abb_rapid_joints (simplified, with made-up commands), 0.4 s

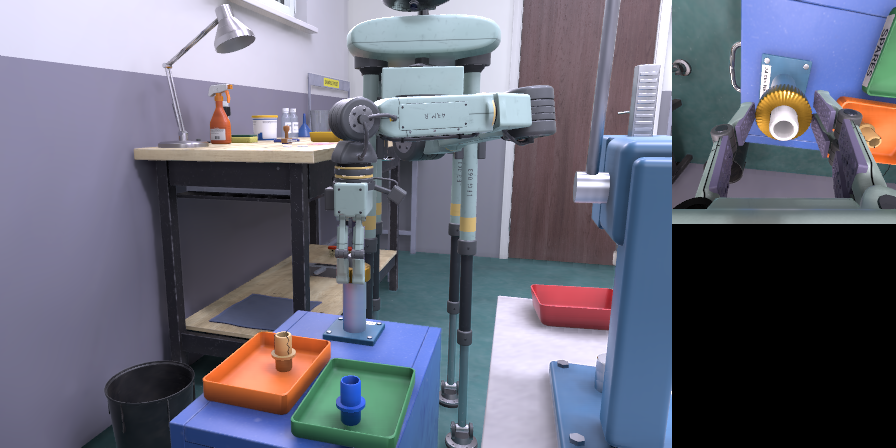R joints -37 99 90 102 82 88 -151, 719 -122 120, 0 0 -100, 100 -6 0, 61. Torso joints 520. Camera 1540 -42 363, -97 -13 -20, -13 99 -1
MoveAbsJ [-37.2,99.0,90.4,101.7,81.5,87.7,-150.8], v10, fine, tool0;
g_MoveTo 60.9;
Set_torso [520.1];

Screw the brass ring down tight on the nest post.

MoveAbsJ [-37.2,99.1,90.5,101.7,81.4,87.6,-153.6], v10, fine, tool0;
g_MoveTo 21.0;
